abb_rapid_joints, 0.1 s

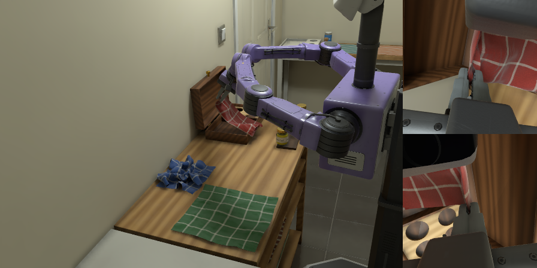R joints 103 48 83 85 -74 -74 -39, 675 -235 999, 53 14 -84, 83 13 55, 4. L joints 98 -11 90 47 -85 -87 4, 657 -130 1001, 56 -9 -83, -83 -13 -54, 9. Torso joints 688. Base. Camera -167 1277 1642, 50 -74 -45, -85 -53 -7
T_ROB_R: MoveAbsJ [103.3,47.8,82.8,85.2,-74.1,-74.1,-39.4], vmax, fine, tool0;
T_ROB_R: g_MoveTo 4.0;
T_ROB_L: MoveAbsJ [98.2,-11.4,90.5,47.5,-84.9,-86.6,3.7], vmax, fine, tool0;
T_ROB_L: g_MoveTo 9.1;
Set_torso [688.1];
Set_base [0.0,0.0,0.0];

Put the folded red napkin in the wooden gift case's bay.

T_ROB_R: MoveAbsJ [100.4,47.0,81.8,83.9,-79.0,-68.0,-40.8], vmax, fine, tool0;
T_ROB_R: g_MoveTo 0.0;
T_ROB_L: MoveAbsJ [96.2,-12.0,87.7,45.9,-88.7,-82.2,2.9], vmax, fine, tool0;
T_ROB_L: g_MoveTo 0.4;
